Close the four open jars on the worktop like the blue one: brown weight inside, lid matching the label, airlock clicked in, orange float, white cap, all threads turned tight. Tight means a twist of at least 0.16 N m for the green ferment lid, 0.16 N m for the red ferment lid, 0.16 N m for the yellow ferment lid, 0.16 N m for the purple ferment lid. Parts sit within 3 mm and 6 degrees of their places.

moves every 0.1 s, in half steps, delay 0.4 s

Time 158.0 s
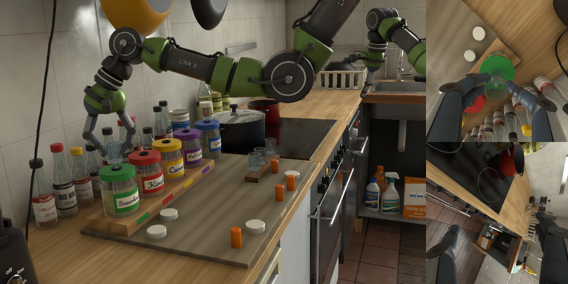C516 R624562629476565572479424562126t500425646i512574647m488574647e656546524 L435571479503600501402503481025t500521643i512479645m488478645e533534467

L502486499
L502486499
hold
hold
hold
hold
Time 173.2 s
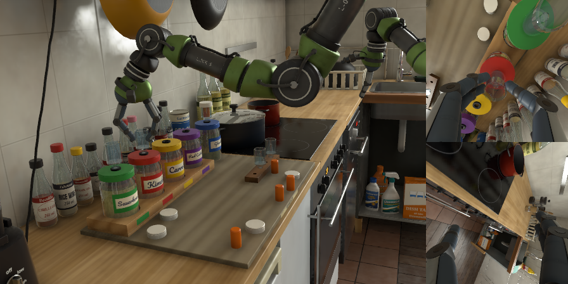C516 R623561629476565572479424562126t500425646i512574647m488574647e656546524 L448570503504600502400504500029t500523644i512479646m488475647e541537474

L561426531499502503500t500507501m500498500
L591452547t500504501
L615488560t500501501
L624510565498502501500
L627528566t500498500i500499501
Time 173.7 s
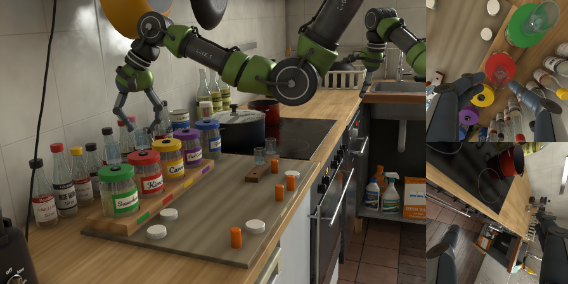C516 R623561629476565572479424562126t500425646i512574647m488574647e656546524 L451560505504600502400504500044t500531645i512471646m488470647e541537476

L627536566500502500500t500499500
L624542565500502500500
L624546565
L621550564500502500500
L621552564500502500500
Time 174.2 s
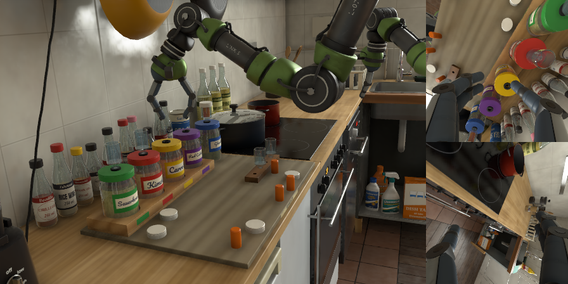C516 R623561629476565572479424562126t500425646i512574647m488574647e656546524 L476562519502600501400502501045t500532646i512469647m488470647e556543476

L621554562
L621556562500502500500
L618560561500502500500
L618562561499502503500
L613562559
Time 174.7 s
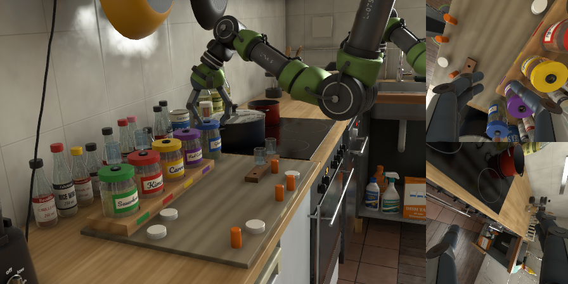C516 R623561629476565572479424562126t500425646i512574647m488574647e656546524 L499572532502600500400502502045t500532646i512469647m488470647e570547473

L608562555
L585552544500502500500
L563544530500502500500
L536526516
L519514507
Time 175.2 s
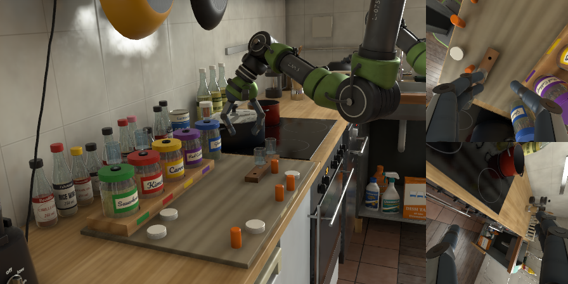C516 R623561629476565572479424562126t500425646i512574647m488574647e656546524 L521584544500600500400500503045t500532646i512469647m488470647e578549470

hold
hold
hold
hold
hold
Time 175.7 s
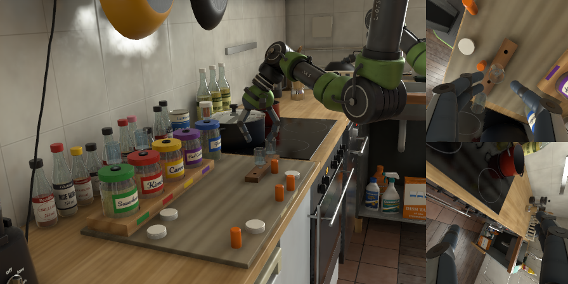C516 R623561629476565572479424562126t500425646i512574647m488574647e656546524 L527589547500600500400500504045t500532646i512469647m488470647e580549469

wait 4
L498498496
hold
hold
L501500497
hold
hold
L501510497
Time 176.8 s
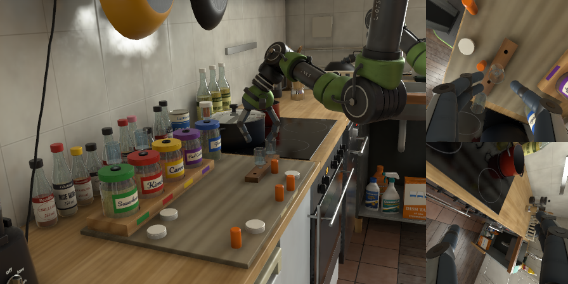C516 R623561629476565572479424562126t500425646i512574647m488574647e656546524 L526589547500600500400500504045t500532646i512469647m488470647e579549469

L501522497
L503544496
L503560496501500502500
L503560496
L501550497
L502530499
hold
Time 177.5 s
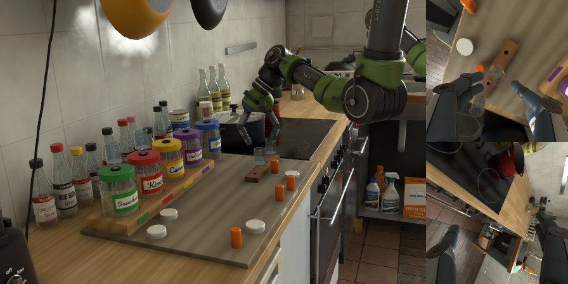C516 R623561629476565572479424562126t500425646i512574647m488574647e656546524 L526593547500600499400501504045t500532646i512469647m488470647e580549468

hold
hold
hold
Lt500496500i500505500m500504500
Lt500495500i500506500m500505500
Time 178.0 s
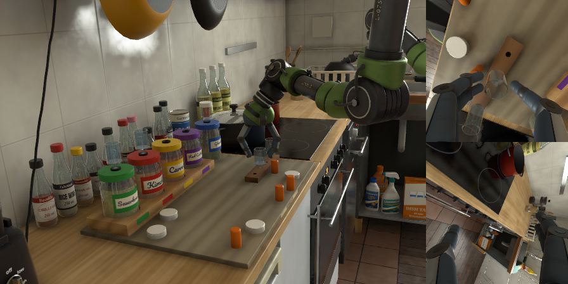C516 R623561629476565572479424562126t500425646i512574647m488574647e656546524 L526600547500600500400500504045t500532646i512469647m488470647e580549468

Lt500495500i500506500m500505500
Lt500495500i500506500m500505500
Lt500495500i500506500m500505500
Lt500495500i500506500m500505500
Lt500499500i500501500m500501500
Lt500491497i500507498m500507498
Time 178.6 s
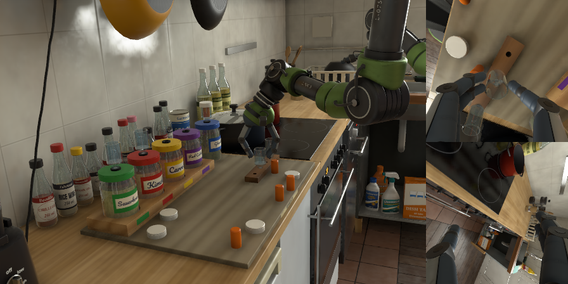C516 R623561629476565572479424562126t500425646i512574647m488574647e656546524 L526601547500600500400500504035t500527646i512475647m488475647e580549468

L501500497t500482493i500514495m500513496
Lt500476489i500519492m500518493
Lt500478491m500518493
Li500519493m500520493
L501496497
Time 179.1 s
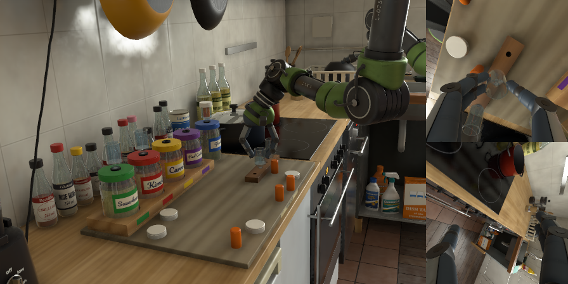C516 R623561629476565572479424562126t500425646i512574647m488574647e656546524 L526601547500600500400500504027t500523645i512479647m488477647e580549468

L501484497
L496466497
L473442491502500499500
L444424485
L415414476
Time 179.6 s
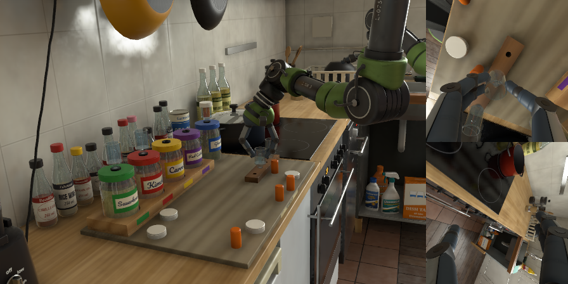C516 R623561629476565572479424562126t500425646i512574647m488574647e656546524 L526600546500600500400500504026t500522644i512479647m488478646e580549468

L398412473499502498500
L390412469499502498500
L384416467
L382418466
L379422465500500500500
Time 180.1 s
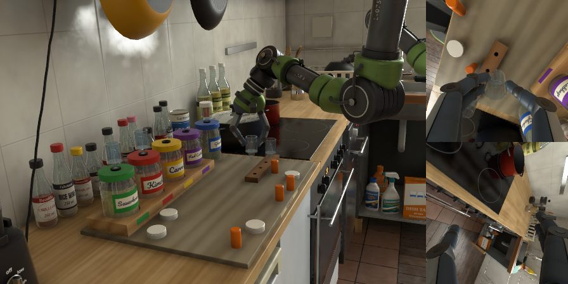C516 R623561629476565572479424562126t500425646i512574647m488574647e656546524 L514586543501600500400501504026t500522644i512479647m488478646e577548471

L377424466
L376430464
L372434464500500500500
L372442464499502498500
L372456464
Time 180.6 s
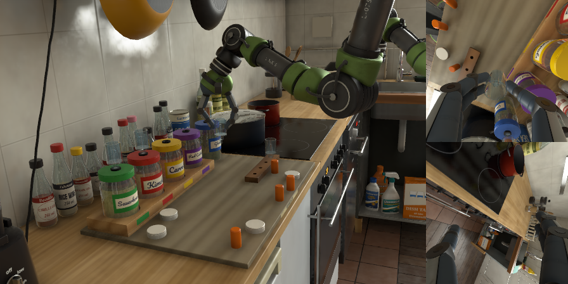C516 R623561629476565572479424562126t500425646i512574647m488574647e656546524 L490570537502600500400502505026t500522644i512479647m488478646e566546478

L377474466
L404496471500500500500
L438514481
L470518488
hold
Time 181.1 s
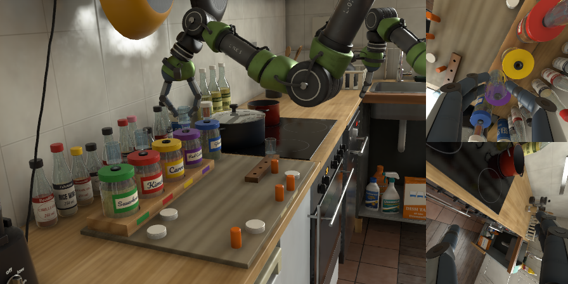C516 R623561629476565572479424562126t500425646i512574647m488574647e656546524 L468562531503600500400503506026t500522644i512479647m488478646e549539484

hold
hold
hold
L502500499
hold
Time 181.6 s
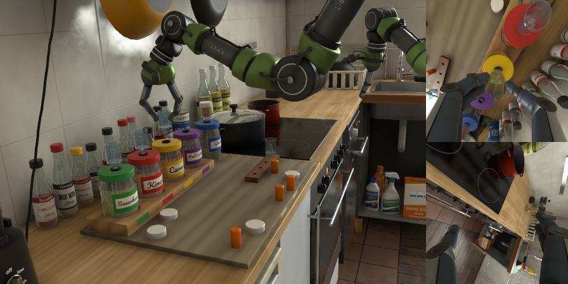C516 R623561629476565572479424562126t500425646i512574647m488574647e656546524 L460564529503600500400503506026t500522644i512479647m488478646e544537484

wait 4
L501508497501500497500
L498516496
L498524496500500496500
L498526496
L499520498
hold
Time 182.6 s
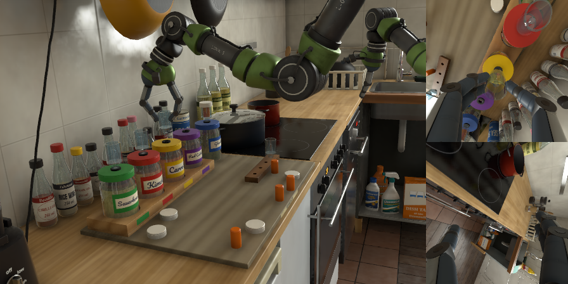C516 R623561629476565572479424562126t500425646i512574647m488574647e656546524 L460565529504600500400504506026t500522644i512479647m488478646e544537484

hold
hold
hold
Lt500471487i500526489m500527488
Lt500469485i500528487m500529487
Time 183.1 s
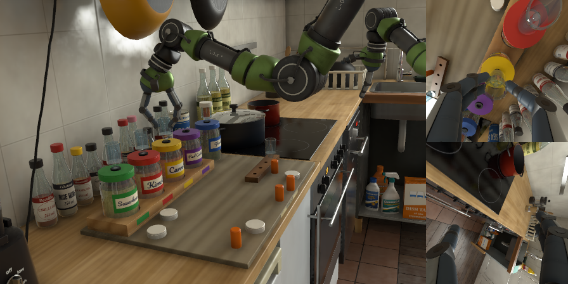C516 R623561629476565572479424562126t500425646i512574647m488574647e656546524 L459569529506600500400506506026t500522644i512479647m488478646e544537484

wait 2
L504508498
L504518498
L504526498
L504528498
L505534497
L505538496
L505538496t500468483i500527489m500527489
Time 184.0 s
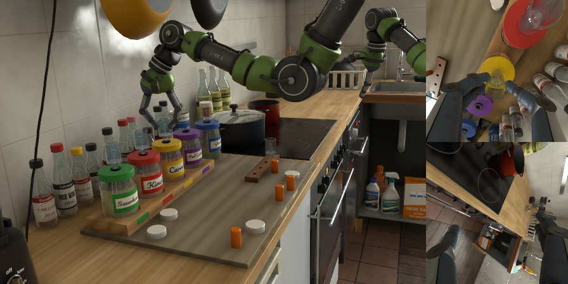C516 R623561629476565572479424562126t500425646i512574647m488574647e656546524 L459570529505600500400505506025t500521644i512480646m488478646e545537483

hold
hold
hold
L504510498
L502490499
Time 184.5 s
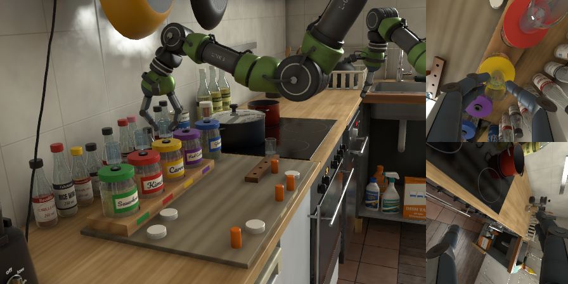C516 R624561629476565572479424562126t500425646i512574647m488574647e656546524 L459571529504600501400504506025t500521643i512480646m488478646e545537483

L502486499
hold
L504488498
hold
hold
hold
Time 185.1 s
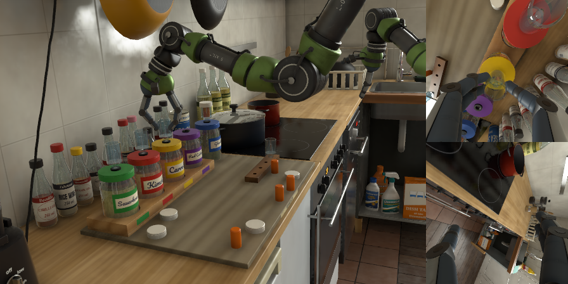C516 R623562629476565572479424562126t500425646i512574647m488574647e656546524 L459571529506600500400506506025t500521643i512480646m488478646e544537484

Lt500470486i500527488m500527489
L500498500t500485495i500513496m500513496
L502504499t500501500i500500501m500500501
Lt500501500i500498500m500498500
L504500498t500502500i500497500m500497500
L504488498t500502499i500496499m500496499
